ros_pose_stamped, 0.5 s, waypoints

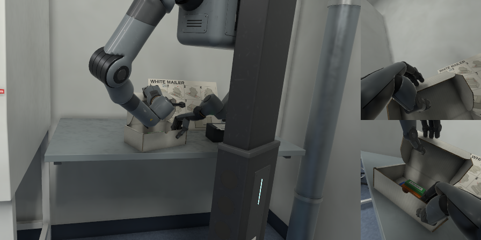R 321 -133 853, 13 26 -96, 99 3 14, 0, tips 17 43 121, 24 57 124, 6 55 123, -13 54 121. L 411 -64 1005, 66 -53 -53, -58 9 -81, 45, tips 17 -16 124, 26 -78 125, 6 -78 125, -15 -77 120. Base. Camera -540 841 1224, 64 -74 -22, -74 -67 8
right_pose: {position: {x: 0.3205, y: -0.1331, z: 0.8525}, orientation: {x: -0.684, y: -0.715, z: -0.139, w: 0.042}}
right_gripper: {position: 0.0000}
right_thumb: {thumb_x: 0.0171, thumb_y: 0.0428, thumb_z: 0.1211}
right_index: {index_x: 0.0244, index_y: 0.0574, index_z: 0.1239}
right_middle: {middle_x: 0.0056, middle_y: 0.0549, middle_z: 0.1225}
right_ring: {ring_x: -0.0131, ring_y: 0.0536, ring_z: 0.1214}
left_pose: {position: {x: 0.4105, y: -0.0635, z: 1.0055}, orientation: {x: -0.491, y: 0.723, z: -0.464, w: 0.141}}
left_gripper: {position: 0.0453}
left_thumb: {thumb_x: 0.0166, thumb_y: -0.0159, thumb_z: 0.1238}
left_index: {index_x: 0.0263, index_y: -0.0776, index_z: 0.1251}
left_middle: {middle_x: 0.0056, middle_y: -0.0778, middle_z: 0.1248}
left_ring: {ring_x: -0.0153, ring_y: -0.0768, ring_z: 0.1202}
base: {forward: 0.0000, left: 0.0000, turn_left: 0.000}

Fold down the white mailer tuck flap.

right_pose: {position: {x: 0.3202, y: -0.1333, z: 0.8474}, orientation: {x: -0.683, y: -0.716, z: -0.135, w: 0.044}}
right_thumb: {thumb_x: 0.0192, thumb_y: 0.0630, thumb_z: 0.1119}
right_index: {index_x: 0.0225, index_y: 0.0386, index_z: 0.1151}
right_middle: {middle_x: 0.0056, middle_y: 0.0497, middle_z: 0.1206}
right_ring: {ring_x: -0.0133, ring_y: 0.0535, ring_z: 0.1214}
left_pose: {position: {x: 0.3798, y: -0.0578, z: 1.0530}, orientation: {x: -0.547, y: 0.743, z: -0.383, w: 0.055}}
left_gripper: {position: 0.0578}
left_thumb: {thumb_x: 0.0165, thumb_y: -0.0083, thumb_z: 0.1238}
left_index: {index_x: 0.0266, index_y: -0.0851, index_z: 0.1251}
left_middle: {middle_x: 0.0056, middle_y: -0.0852, middle_z: 0.1248}
left_ring: {ring_x: -0.0166, ring_y: -0.0866, ring_z: 0.1211}
